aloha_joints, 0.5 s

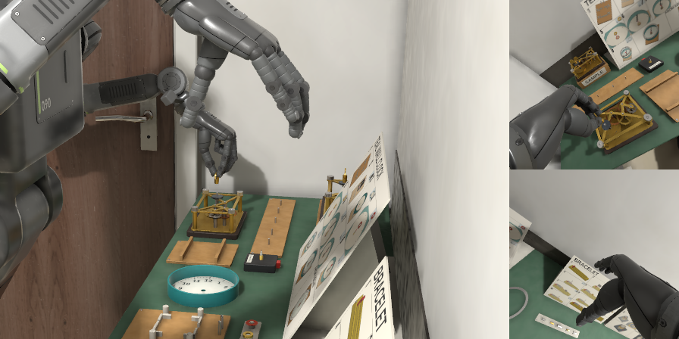R joints 77 69 -37 109 -104 100 -149, 428 -371 434, 0 0 -100, 100 0 0, 96, tips 15 -12 123, 21 106 124, 4 106 125, -13 107 122, -28 104 102. L joints -44 39 49 121 72 -64 -13, 249 472 121, 4 -12 -99, -100 4 -4, 0, tips 17 -40 123, 24 -52 125, 6 -52 125, -10 -43 56, -22 -42 51. Torso joints 386. Base. Camera 548 -1180 621, -12 95 -28, 99 14 2
[-0.767, 0.675, 0.861, 2.104, 1.261, -1.115, -0.233, 0.00, 0.017, -0.040, 0.123, 0.024, -0.052, 0.125, 0.006, -0.052, 0.125, -0.010, -0.043, 0.056, -0.022, -0.042, 0.051, 1.340, 1.203, -0.646, 1.904, -1.811, 1.737, -2.595, 1.00, 0.015, -0.012, 0.123, 0.021, 0.106, 0.124, 0.004, 0.106, 0.125, -0.013, 0.107, 0.122, -0.028, 0.104, 0.102, 0.386, 0.000, 0.000, 0.000]

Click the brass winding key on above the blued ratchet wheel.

[-0.758, 0.665, 0.845, 2.054, 1.311, -1.087, -0.331, 0.00, 0.018, -0.061, 0.114, 0.021, -0.040, 0.120, 0.005, -0.042, 0.120, -0.010, -0.043, 0.056, -0.022, -0.041, 0.051, 1.340, 1.203, -0.646, 1.904, -1.811, 1.737, -2.595, 1.00, 0.015, -0.012, 0.123, 0.021, 0.106, 0.124, 0.004, 0.106, 0.125, -0.013, 0.107, 0.122, -0.028, 0.104, 0.102, 0.386, 0.000, 0.000, 0.000]
